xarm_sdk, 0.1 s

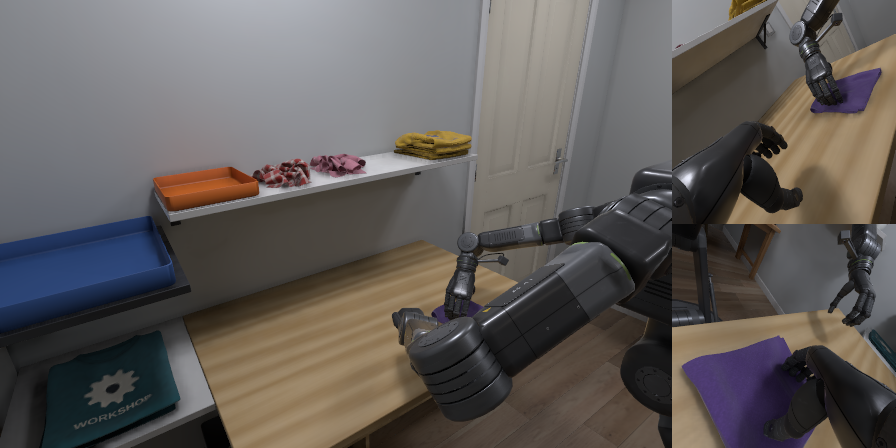R 483 8 796, 0 2 -100, -49 87 2, 75, tips 13 0 124, 21 89 126, 3 89 125, -13 85 122, -28 86 110. L 415 278 865, 28 -20 -94, -77 54 -34, 60, tips 15 -9 124, 21 -84 125, 4 -85 125, -12 -84 122, -28 -87 109. Base. Camera -181 840 1493, 81 -47 -35, -52 -85 -5
right.set_servo_cartesian([482.9, 7.6, 796.4, 178.9, 0.3, -150.6])
right.set_gripper_position(660)
right.move_thumb(13.0, -0.5, 124.1)
right.move_index(21.0, 89.4, 125.6)
right.move_middle(3.2, 88.7, 124.7)
right.move_ring(-12.6, 84.7, 121.5)
right.move_little(-27.5, 86.3, 109.5)
left.set_servo_cartesian([415.2, 278.3, 865.0, -160.1, 0.1, -125.2])
left.set_gripper_position(534)
left.move_thumb(15.2, -9.2, 124.2)
left.move_index(21.3, -84.5, 125.2)
left.move_middle(3.5, -84.5, 124.9)
left.move_ring(-12.4, -84.3, 121.9)
left.move_little(-27.8, -86.8, 109.4)
base.move(0.0, 0.0, 0.0)

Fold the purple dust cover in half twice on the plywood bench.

right.set_servo_cartesian([476.2, 6.5, 794.0, 179.0, 0.2, -150.5])
right.set_gripper_position(636)
right.move_thumb(15.3, 2.5, 124.6)
right.move_index(21.1, 89.8, 125.5)
right.move_middle(3.7, 89.3, 125.2)
right.move_ring(-12.7, 85.2, 121.5)
left.set_servo_cartesian([410.5, 279.3, 867.3, -159.8, 0.3, -125.3])
left.move_thumb(15.2, -9.3, 124.2)
left.move_index(21.3, -84.6, 125.2)
left.move_middle(3.6, -84.7, 124.9)
left.move_ring(-12.4, -84.5, 121.9)
left.move_little(-27.7, -86.6, 109.4)
base.move(-37.1, 0.0, 0.0)
